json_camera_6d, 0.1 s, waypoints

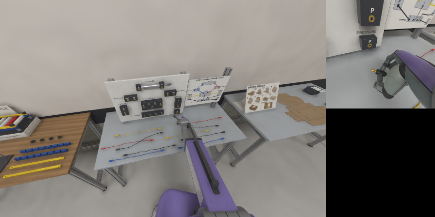R 154 140 1093, -36 49 80, 62 -52 59, 0, tips 18 35 104, 20 59 104, 7 33 70, -8 29 65, -17 31 57. Base. Camera 920, 0 -72 -70
{"arm": {"position": [0.154, 0.140, 1.093], "rotation": [-0.703, -0.702, 0.114, 0.615, -0.520, 0.593], "gripper": 0.000, "thumb": [0.018, 0.035, 0.104], "index": [0.020, 0.059, 0.104], "middle": [0.007, 0.033, 0.070], "ring": [-0.008, 0.029, 0.065], "little": [-0.017, 0.031, 0.057]}, "base": [0.000, 0.000, 0.000]}

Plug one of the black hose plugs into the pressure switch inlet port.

{"arm": {"position": [0.165, 0.116, 1.115], "rotation": [-0.480, -0.827, 0.293, 0.839, -0.335, 0.429], "gripper": 0.000, "thumb": [0.018, 0.043, 0.100], "index": [0.021, 0.050, 0.099], "middle": [0.007, 0.033, 0.070], "ring": [-0.009, 0.030, 0.063], "little": [-0.016, 0.031, 0.058]}, "base": [0.000, 0.000, 0.000]}
